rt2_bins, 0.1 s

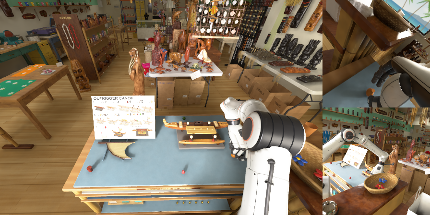R 608 -52 62, 0 0 -100, -72 -69 0, 36, tips 21 38 177, 33 95 178, 9 95 178, -14 57 94, -30 55 85. Base. Camera 22 190 758, 72 30 -62, 38 -92 0

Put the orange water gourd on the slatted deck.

0 128 128 122 128 128 128 187 128 128 128 128 128 128 128 128 128 128 128 128 128 128 128 128 128 128
